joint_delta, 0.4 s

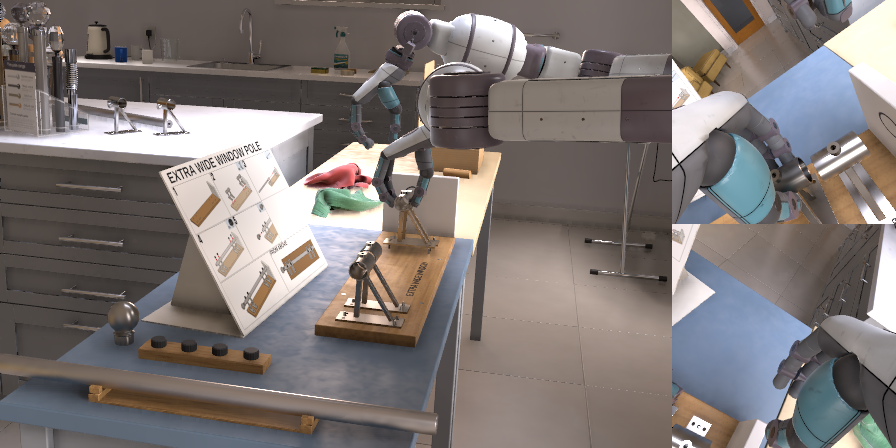R joints 102 66 -63 85 77 -80 16, 773 -521 229, -25 2 -97, 97 2 -25, 36, tips 21 30 153, 34 86 155, 9 87 154. L joints 112 -12 -93 76 49 -87 90, 690 -382 126, -1 1 -100, -100 0 1, 28, tips 21 -34 153, 34 -82 155, 9 -82 154. Torso joints 435. Base. Camera 423 1382 533, 22 -94 -26, -97 -24 3

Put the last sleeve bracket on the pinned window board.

R500500500501500500501499t500500500i500500500m500500500 L480502513500478492492485t501481494i499510497m500509497 B500500500
